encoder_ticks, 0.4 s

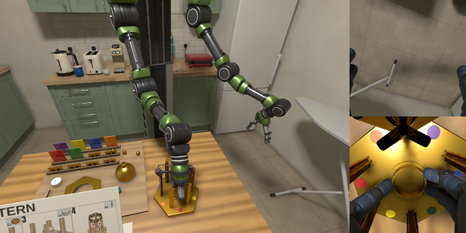R joints -1 33 59 -15 -55 -161, 721 -243 898, -4 -5 -100, -97 25 3, 37, tips 0 -27 145, 12 27 147, -12 27 147. L joints 18 37 41 -13 -116 -19, 568 400 839, 0 0 -100, -100 0 0, 126, tips 0 75 145, 12 -74 147, -12 -74 147. Torso joints 707. Base. Camera 1056 -428 1484, -75 38 -54, 45 89 1
2041,2421,2716,1881,1420,211,37,0,-27,145,12,27,147,-12,27,147,2250,2470,2512,1904,730,1827,126,0,75,145,12,-74,147,-12,-74,147,707,0,0,2048

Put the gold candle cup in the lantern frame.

2041,2420,2717,1881,1419,211,46,0,-31,145,12,33,147,-12,33,147,2250,2470,2513,1904,730,1827,126,0,75,145,12,-74,147,-12,-74,147,707,0,0,2048
